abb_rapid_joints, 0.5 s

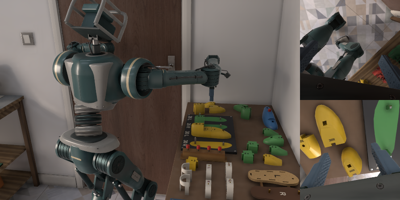R joints 85 51 -85 73 -93 90 -91, 545 -363 111, -1 1 -100, -92 -39 0, 73. L joints 97 41 -77 142 106 -96 147, 250 121 201, 0 -1 -100, 70 -71 1, 110. Torso joints 342. Base. Camera -978 -927 716, 78 51 -36, 53 -85 -4
T_ROB_R: MoveAbsJ [85.0,51.0,-85.3,73.0,-92.8,90.1,-91.4], vmax, fine, tool0;
T_ROB_R: g_MoveTo 73.3;
T_ROB_L: MoveAbsJ [96.6,40.6,-77.3,141.9,106.2,-96.1,147.5], vmax, fine, tool0;
T_ROB_L: g_MoveTo 110.0;
Set_torso [341.9];
Set_base [0.0,0.0,0.0];

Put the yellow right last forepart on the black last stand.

T_ROB_R: MoveAbsJ [83.6,41.7,-85.7,58.9,-94.0,87.3,-96.5], vmax, fine, tool0;
T_ROB_L: MoveAbsJ [96.7,40.6,-77.2,141.8,106.4,-96.2,147.4], vmax, fine, tool0;
Set_base [0.2,-0.1,0.0];
